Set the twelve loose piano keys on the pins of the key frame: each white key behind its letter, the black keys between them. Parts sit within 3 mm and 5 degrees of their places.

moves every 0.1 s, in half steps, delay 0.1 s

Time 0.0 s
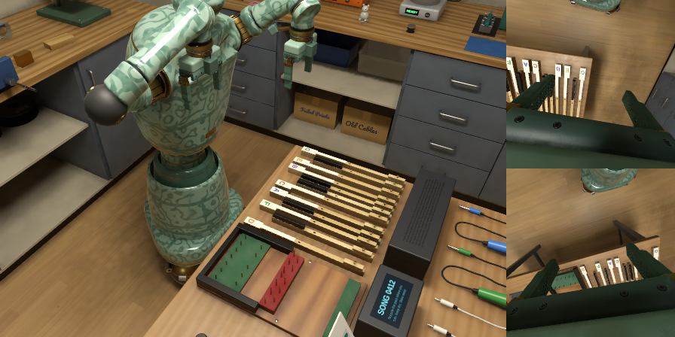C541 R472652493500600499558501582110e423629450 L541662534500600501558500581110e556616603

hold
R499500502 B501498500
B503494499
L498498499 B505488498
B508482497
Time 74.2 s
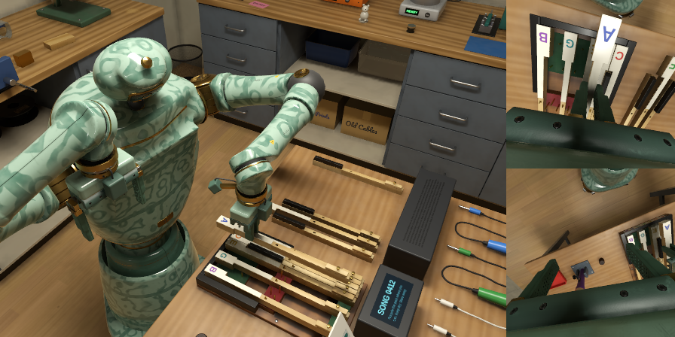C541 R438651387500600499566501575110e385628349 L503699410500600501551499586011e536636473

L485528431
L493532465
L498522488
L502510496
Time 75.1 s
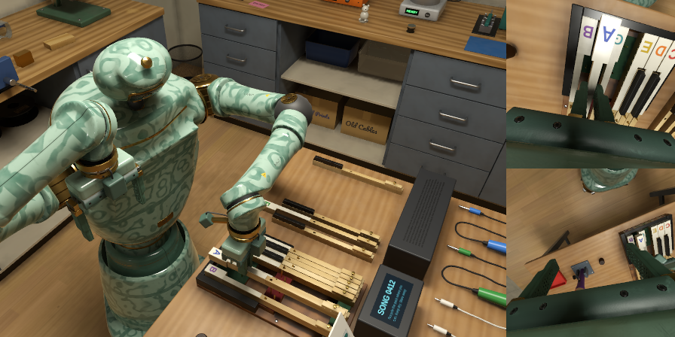C541 R438651387500600499566501575110e385629349 L499706394500600500551500586011e529643460

L500508500
L499510502
L499510502
L500510500
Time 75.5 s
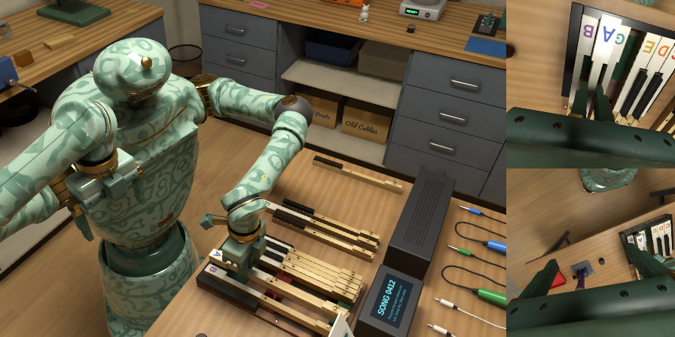C541 R438651387500600499566501575110e385629349 L499708394500600500551500586011e529644460

L500510500
L499510502
L499510502
L500510500
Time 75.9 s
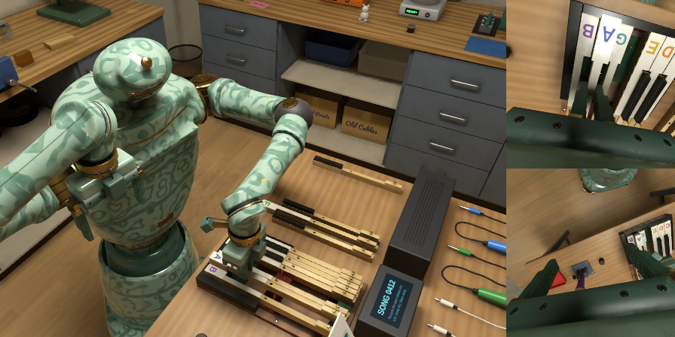C541 R438651387500600499566501575110e385629349 L499710394500600500551500586011e529645460

L500510500
L497510501
L497510501
L499510502
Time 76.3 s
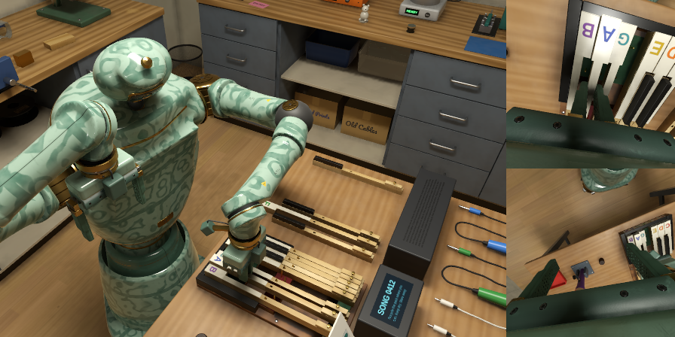C541 R438651387500600499566501575110e385629349 L499713394500600500551500586011e529647459

L500510500
L500508500
hold
L499500502
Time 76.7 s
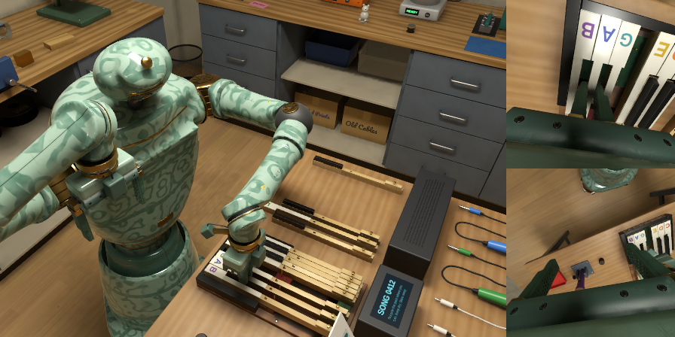C541 R438651387500600499566501575110e385629349 L499715394500600500551500586011e529648459

hold
hold
L500498500500500500510
L500498500500500500505
hold
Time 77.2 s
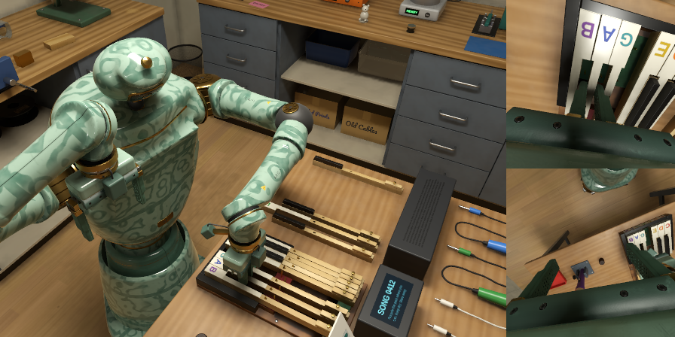C541 R438651387500600499566501575110e385629349 L499715394500600500551500586021e529648459

hold
hold
hold
L499476502
L503452508
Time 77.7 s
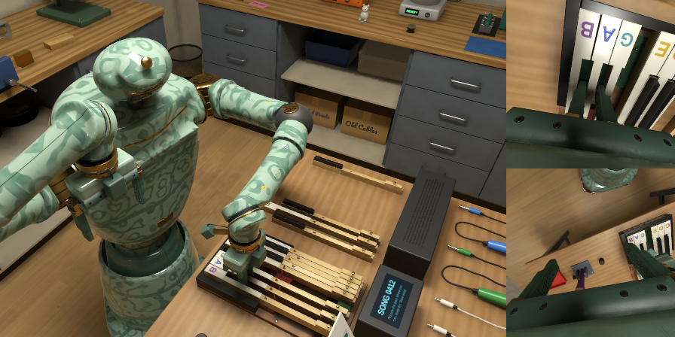C541 R438651387500600499566501575110e385629349 L499715394500600500551500586016e529648459

L522442537
L544450568
L557470588
L562488597
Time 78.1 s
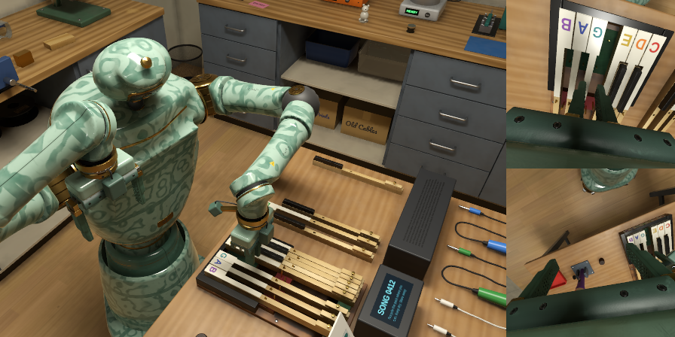C541 R438651387500600499566500575110e385629349 L506704403500600499551501586016e534641467

L565498600
L565500600
L565500600e536514608
L564500602
